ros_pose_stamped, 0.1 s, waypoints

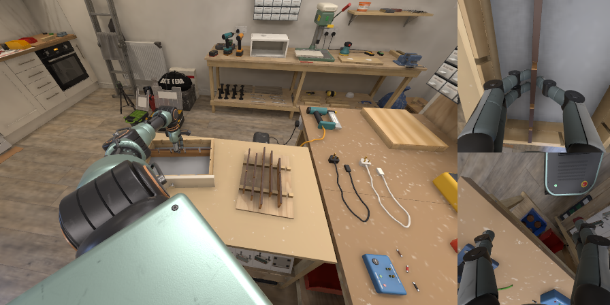R 236 -264 61, 2 -7 -100, -1 100 -7, 126, tips 0 -75 146, 12 74 147, -12 74 147. L 345 750 61, 3 3 -100, -64 -77 -4, 4, tips 0 11 145, 12 -11 146, -12 -10 146. Base. Head 49 45. Camera 104 62 721, 46 53 -71, 75 -66 0
right_pose: {position: {x: 0.2363, y: -0.2636, z: 0.0610}, orientation: {x: -0.005, y: 0.999, z: -0.037, w: 0.008}}
right_gripper: {position: 0.1261}
right_thumb: {thumb_x: 0.0000, thumb_y: -0.0749, thumb_z: 0.1456}
right_index: {index_x: 0.0115, index_y: 0.0736, index_z: 0.1467}
right_middle: {middle_x: -0.0115, middle_y: 0.0736, middle_z: 0.1467}
left_pose: {position: {x: 0.3447, y: 0.7501, z: 0.0608}, orientation: {x: -0.940, y: 0.340, z: -0.007, w: 0.018}}
left_gripper: {position: 0.0043}
left_thumb: {thumb_x: 0.0000, thumb_y: 0.0109, thumb_z: 0.1448}
left_index: {index_x: 0.0115, index_y: -0.0106, index_z: 0.1463}
left_middle: {middle_x: -0.0115, middle_y: -0.0104, middle_z: 0.1465}
base: {forward: 0.0000, left: 0.0000, turn_left: 0.000}
head: {pan: 0.854, tilt: 0.789}

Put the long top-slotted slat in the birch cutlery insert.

right_pose: {position: {x: 0.2364, y: -0.2634, z: 0.0614}, orientation: {x: -0.005, y: 0.999, z: -0.037, w: 0.008}}
left_pose: {position: {x: 0.3450, y: 0.7506, z: 0.0600}, orientation: {x: -0.940, y: 0.339, z: -0.006, w: 0.015}}
left_gripper: {position: 0.0056}
left_thumb: {thumb_x: 0.0000, thumb_y: 0.0124, thumb_z: 0.1446}
left_index: {index_x: 0.0115, index_y: -0.0116, index_z: 0.1462}
left_middle: {middle_x: -0.0115, middle_y: -0.0115, middle_z: 0.1462}
base: {forward: -0.0009, left: 0.0005, turn_left: 0.000}
head: {pan: 0.850, tilt: 0.789}
